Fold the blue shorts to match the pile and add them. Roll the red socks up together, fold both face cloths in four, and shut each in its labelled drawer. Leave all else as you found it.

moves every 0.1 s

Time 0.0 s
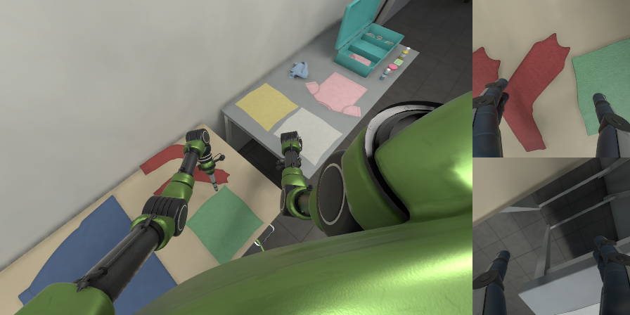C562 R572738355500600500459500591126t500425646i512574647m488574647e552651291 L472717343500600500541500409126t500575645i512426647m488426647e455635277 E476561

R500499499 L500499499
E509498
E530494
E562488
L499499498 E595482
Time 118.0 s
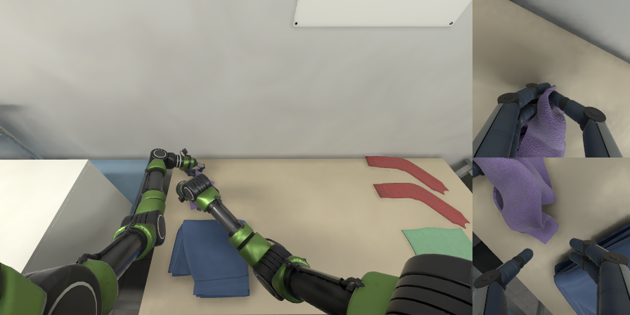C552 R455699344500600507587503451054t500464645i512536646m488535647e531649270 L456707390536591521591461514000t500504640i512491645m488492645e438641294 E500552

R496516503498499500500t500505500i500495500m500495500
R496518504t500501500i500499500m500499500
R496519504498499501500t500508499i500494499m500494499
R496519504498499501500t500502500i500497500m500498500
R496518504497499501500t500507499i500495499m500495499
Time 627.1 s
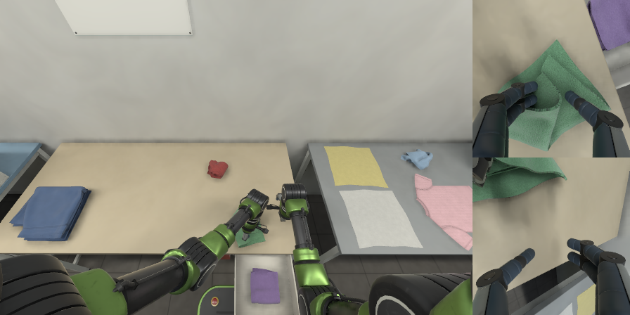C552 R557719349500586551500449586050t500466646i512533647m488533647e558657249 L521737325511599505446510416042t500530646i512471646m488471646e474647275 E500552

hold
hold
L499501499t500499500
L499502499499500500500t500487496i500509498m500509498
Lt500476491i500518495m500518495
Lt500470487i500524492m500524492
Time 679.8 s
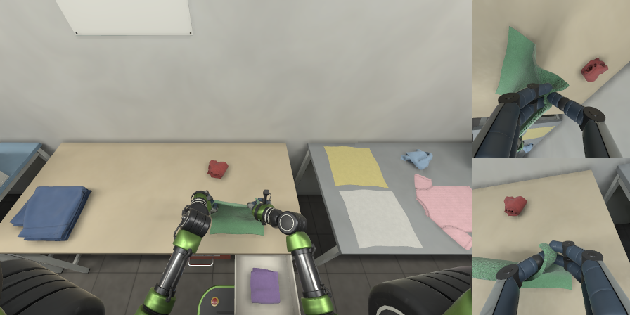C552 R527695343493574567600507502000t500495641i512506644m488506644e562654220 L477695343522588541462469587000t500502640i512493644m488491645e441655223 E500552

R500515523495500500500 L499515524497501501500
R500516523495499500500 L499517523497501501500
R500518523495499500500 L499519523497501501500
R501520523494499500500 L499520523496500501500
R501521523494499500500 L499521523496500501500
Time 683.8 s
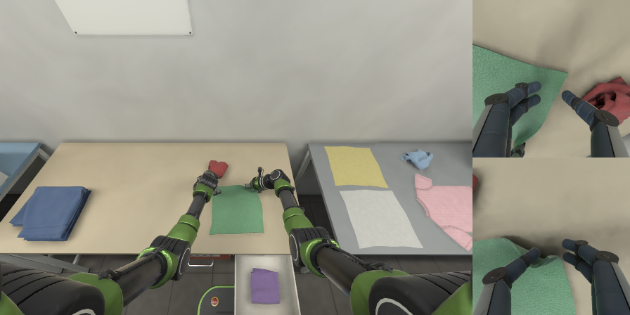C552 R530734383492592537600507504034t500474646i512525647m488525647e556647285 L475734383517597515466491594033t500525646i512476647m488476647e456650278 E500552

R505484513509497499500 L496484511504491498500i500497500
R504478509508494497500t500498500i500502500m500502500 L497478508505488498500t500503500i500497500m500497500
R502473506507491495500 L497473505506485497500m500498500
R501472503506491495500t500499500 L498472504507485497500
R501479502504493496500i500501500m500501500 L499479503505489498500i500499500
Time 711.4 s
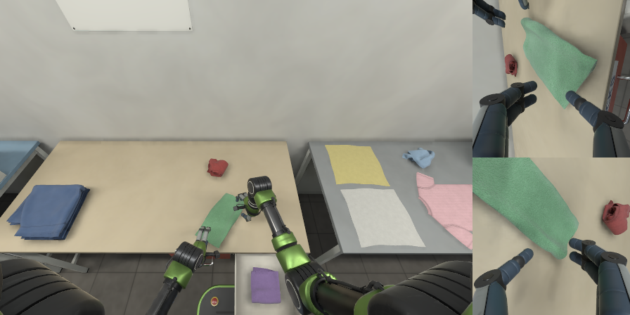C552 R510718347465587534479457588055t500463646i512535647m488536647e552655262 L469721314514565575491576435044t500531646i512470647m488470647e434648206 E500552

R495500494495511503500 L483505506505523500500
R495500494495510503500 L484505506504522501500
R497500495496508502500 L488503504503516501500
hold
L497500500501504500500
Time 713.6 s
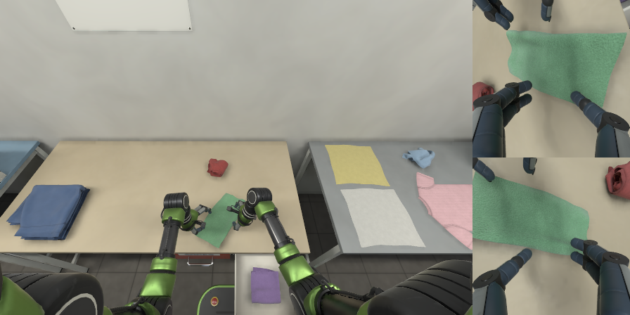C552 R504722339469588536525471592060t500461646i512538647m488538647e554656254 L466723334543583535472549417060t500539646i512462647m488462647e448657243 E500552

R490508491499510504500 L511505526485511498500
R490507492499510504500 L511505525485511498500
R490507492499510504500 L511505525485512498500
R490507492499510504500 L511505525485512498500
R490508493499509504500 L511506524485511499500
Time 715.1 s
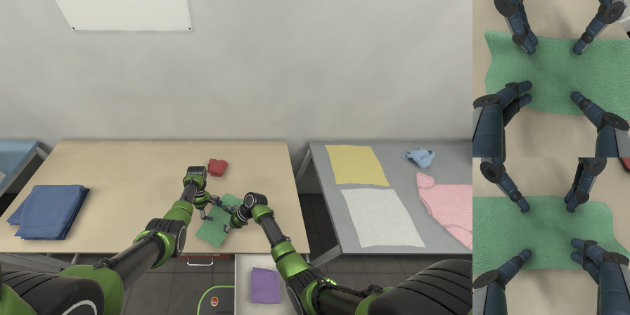C552 R495731337465588531547488588060t500461646i512538647m488538647e553656257 L476731347545589488453512413060t500539646i512462647m488462647e453644290 E500552

hold
R501503499499501501500 L501503499498501500500
R502506498498501501500 L502506499497501501500
R503509497497501501500 L503508498497501501500
R504509496497501501500 L503508498497501501500
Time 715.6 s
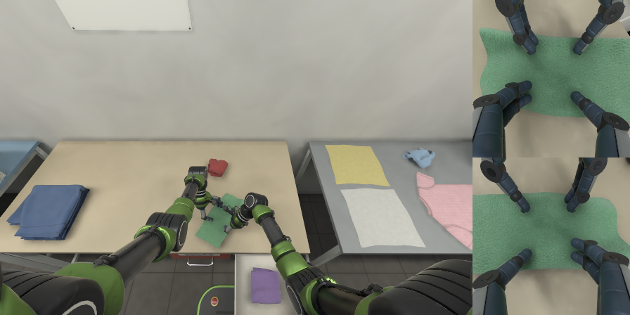C552 R495733337464589530547490587060t500461646i512538647m488538647e553656258 L477733347544589486452510413060t500539646i512462647m488462647e453642294 E500552

R503507497498501501500 L502506498498501501500
R502504497499501501500
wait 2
L500501498m500499500
Rt500499500
Lt500500499
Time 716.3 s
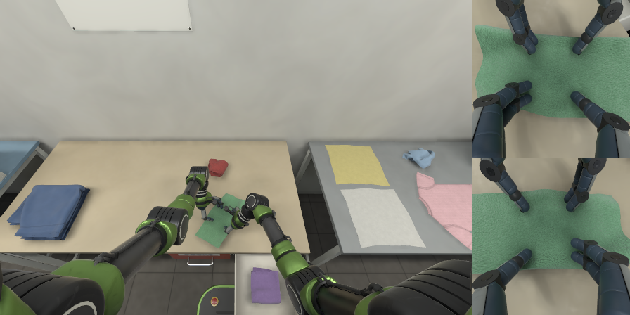C552 R496734336463589529549492587059t500461645i512538647m488538647e553655259 L477734347543589484451508413060t500539646i512462647m488462647e454639297 E500552

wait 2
R501502498 L501501499t500501500
hold
Rt500498500 Lt500501501
R500503498
Rt500504500i500496500m500496500 L500502498t500496501i500504500m500504500
R501502498t500506499i500495499m500495499 Lt500493500i500505500m500505500
R501502498t500519496i500485497m500485498 Lt500481496i500514497m500514497
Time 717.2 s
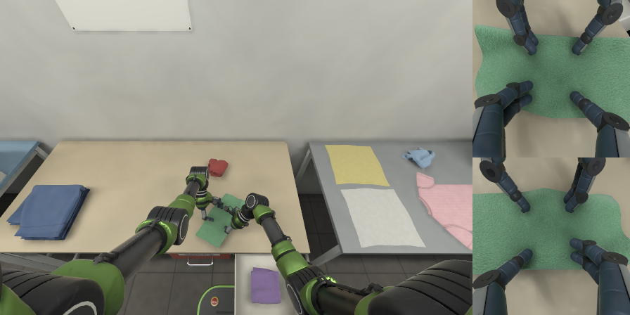C552 R496734337463589529549492587055t500463645i512535647m488537646e552655259 L477734347543589483451507413056t500537645i512465647m488464647e454639298 E500552

Rt500529491i500477494m500476495 L500501499t500470491i500523495m500524495
R500502499t500529490i500477494m500475494 Lt500471490i500524494m500525494
R500502499t500519493i500482495m500480495 L500500499i500518496m500519496
Rt500507500i500492500m500490499 L500501498t500494500i500509499m500510499
Rt500500503i500498502m500495501 Lt500501503i500502501m500504501
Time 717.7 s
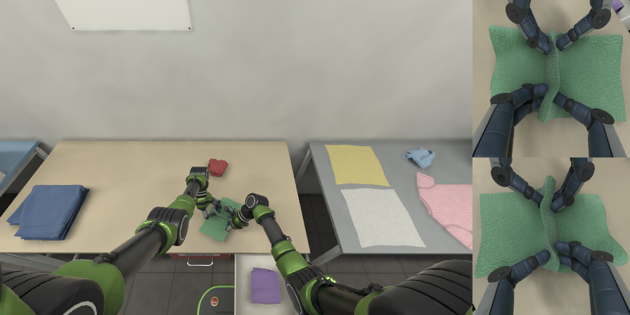C552 R496735336464589529549492587007t500490639i512513642m488516643e552655259 L477735347543589484451508413006t500509638i512487643m488486643e454639297 E500552

R500502498t500497503i500501502m500498501 L500501498t500503504i500500501m500501501
Rt500497503i500501501m500499501 Lt500503503i500499501m500500501
Rt500497502i500502501m500500501 L501502498t500504503i500498502m500499502
Rt500497502i500503501m500501501 Li500498502
Rt500497502m500501502 Lt500504502i500498501m500498502
R500502498t500496502i500503501m500503502 L500502498t500505502i500497501m500496502
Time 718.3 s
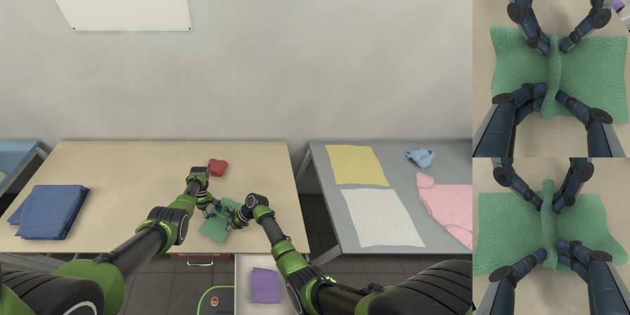C552 R496735337464589529549492587014t500485643i512516645m488516644e552655259 L477735347543589484451508413011t500514643i512485646m488486644e454639298 E500552

Rt500493502i500505502m500505502 Lt500508502i500494501m500493502
Rt500492502i500506502m500507502 L500501498t500509502i500493501m500491502
Rt500492501i500505501m500507502 Lt500508501m500491502
Rt500494501m500508502 Lt500507501m500491502
Rt500495501m500508502 Lt500506501m500492502
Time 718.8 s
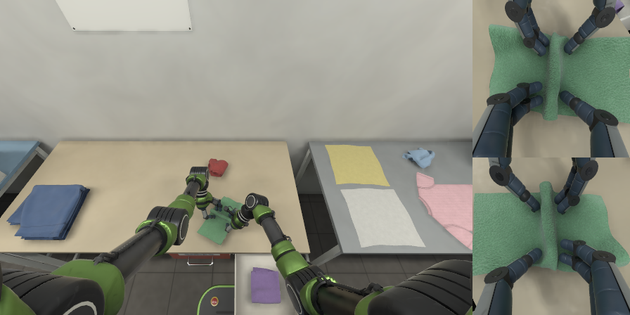C552 R496735337464589529549492587026t500477645i512522647m488519645e552655259 L477735347543589484451508413026t500522645i512478647m488481645e454639298 E500552

Rt500496501m500508502 Lt500505502i500499500m500492503
Rt500502501i500495500m500500502 L500502498t500499501i500504500m500499502
Rt500505499i500495499m500498501 Lt500497501m500503501
Rt500517494i500486496m500488497 Lt500499500i500501500m500500501
Rt500527487i500479491m500479492 L500502498t500488496i500509497m500509497
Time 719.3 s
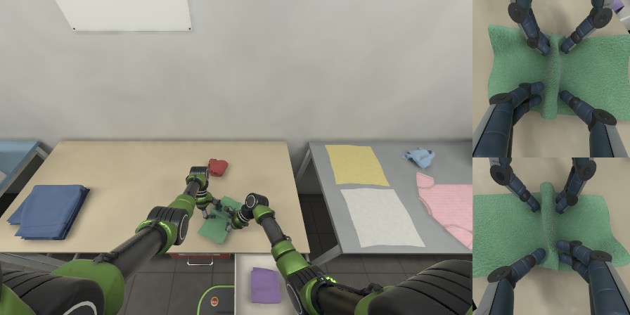C552 R496735337464589529549492587011t500487642i512513645m488517645e552655259 L477734347543589484451508413025t500522645i512481647m488478647e454639298 E500552

Rm500480493 Lt500478491i500517494m500518494
Rt500512495i500489496m500486496 Lt500476489i500519493m500520493
Rt500512495 Lt500482491i500516494m500518494
Rt500518491i500485494m500482493 Lt500482490i500516493m500518493
Rt500520490i500484493m500481493 L500501497t500482490i500516493m500518493
Ri500484493 Lt500481490i500516493
R500503498 L500502498
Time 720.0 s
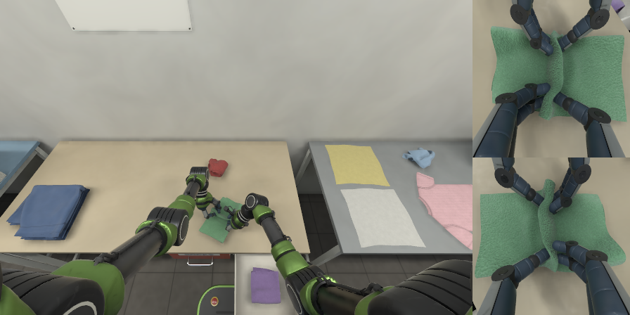C552 R496735337464589529549491587005t500490641i512510644m488514644e552655259 L477735347543589484451508413003t500509641i512490644m488488644e454639297 E500552

Rm500481492
Rt500520489i500483492m500480492 Li500517492m500518493
hold
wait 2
R500499497501500499500 L499498497501500499500
R501495496503500498500 L499495497503500498500
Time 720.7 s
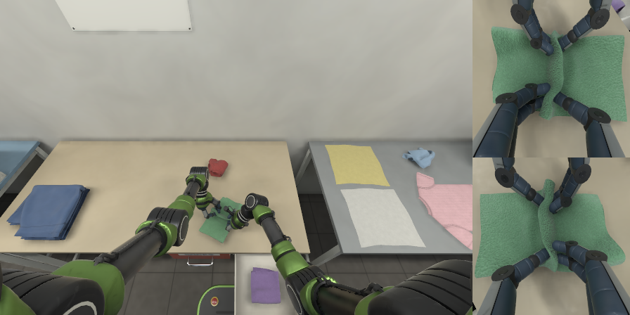C552 R496734337464589529549491587004t500490642i512510644m488514645e552655259 L477735347543589485451509413003t500509641i512491644m488488644e454640297 E500552

R501492496504500497500 L498492496504500497500
R501490496505500497500 L498488496505500497500t500480489m500518492
R501487496507499496500 L498485497507499496500
R501484497509498495500 L499483497509499495500
R501482498510498495500 L498481497511498495500i500517492
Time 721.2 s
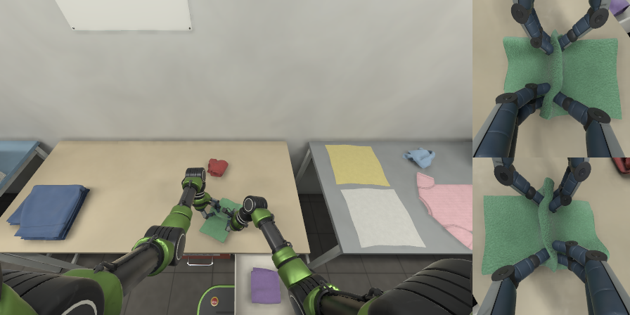C552 R496730336468588536547482586004t500490641i512510644m488513645e554656253 L477731346548588492453518414002t500509641i512490644m488489645e452646286 E500552

R501481498511498494500 L498480497511498494500
R501481498511498494500 L498480497511498494500
R501481498511498494500 L498481498511498494500
R501482499510497495500t500520489 L499482498510497495500
R501483499508496496500 L499482499508497496500
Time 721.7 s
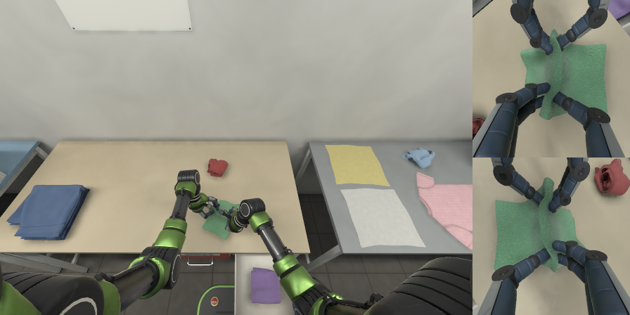C552 R496722336474584548542465584003t500491641i512510644m488513645e556657247 L477722346555583507458535416002t500509641i512490645m488489645e450652273 E500552

R502484500507496497500t500520489i500483492m500481491 L499483498507496497500
R502484500506496497500 L499483498506496497500
R502484500506496497500 L498484498506496497500i500518491m500519491
R502485499506496497500 L498484498506496497500
R501489499
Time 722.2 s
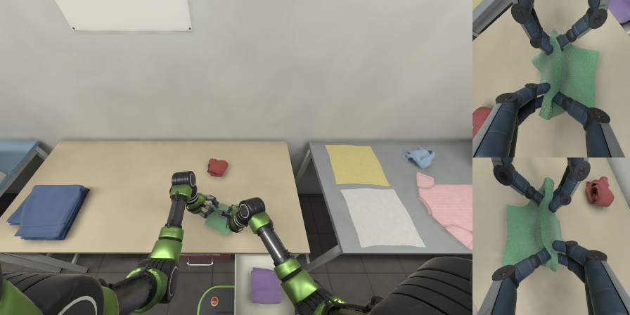C552 R496717337474581553537457582003t500491641i512510644m488513645e557657245 L477717345557581516463542417002t500508641i512490645m488488645e449654265 E500552

L499493499
R501497499
hold
hold
hold
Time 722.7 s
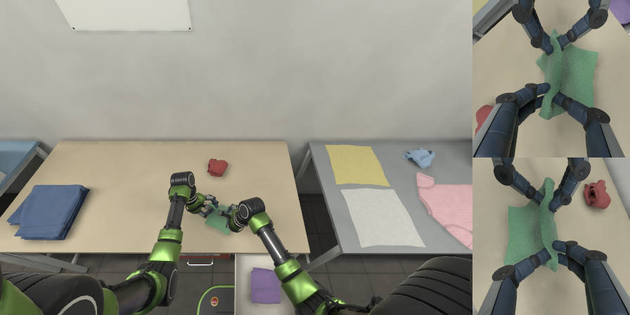C552 R496715337474580555536455582003t500491641i512510644m488513645e557657244 L477715345558580518465544417002t500508641i512490645m488488645e449655263 E500552

R503493499502498499500 L500493498503498499500
R504487500504496498500 L501487498505497499500
R506483500506494498500 L502482498506495498500
R506481501506494498500 L503480498507495498500
R507480501507494497500 L503480497507495498500
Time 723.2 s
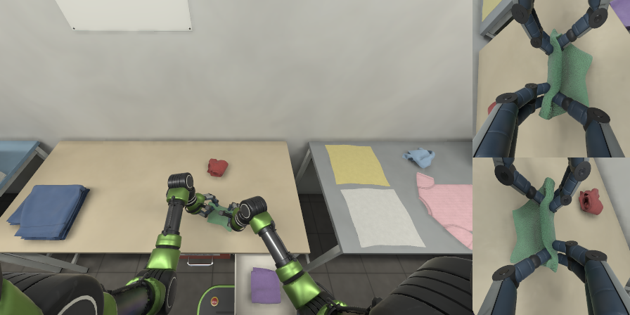C552 R498710337473577558530450581003t500491641i512510644m488513645e558657243 L477710345558577526470550419002t500508641i512490645m488488645e449656259 E500552

R507481501506494497500i500482492 L504480498507494498500
R512483502505492498500 L508484496505492498500
R518487502504489499500m500480491 L514487495504489498500
R522490503503487499500t500520489 L518490493503487499500t500481490
R524491503502486499500 L520490493502486499500
